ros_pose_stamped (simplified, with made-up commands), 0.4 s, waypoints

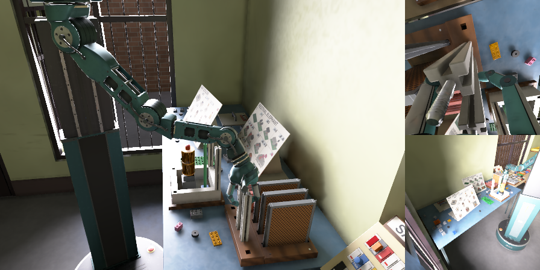R 465 402 923, 0 0 -100, -90 -43 0, 22, tips 0 -21 151, 17 10 151, -15 9 150. Base. Camera 1077 -81 1565, -79 42 -44, 47 88 -1
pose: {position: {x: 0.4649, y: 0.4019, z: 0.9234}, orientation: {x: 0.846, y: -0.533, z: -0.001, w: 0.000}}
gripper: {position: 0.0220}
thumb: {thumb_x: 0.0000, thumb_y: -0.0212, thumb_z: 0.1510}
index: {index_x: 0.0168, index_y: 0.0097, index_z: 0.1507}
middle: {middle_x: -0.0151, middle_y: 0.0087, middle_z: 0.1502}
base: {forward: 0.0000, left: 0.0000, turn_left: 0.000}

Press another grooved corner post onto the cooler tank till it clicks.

pose: {position: {x: 0.4588, y: 0.4006, z: 0.9534}, orientation: {x: 0.846, y: -0.533, z: -0.001, w: 0.001}}
gripper: {position: 0.0068}
thumb: {thumb_x: 0.0000, thumb_y: -0.0060, thumb_z: 0.1439}
index: {index_x: -0.0013, index_y: -0.0014, index_z: 0.1396}
middle: {middle_x: 0.0001, middle_y: -0.0004, middle_z: 0.1410}
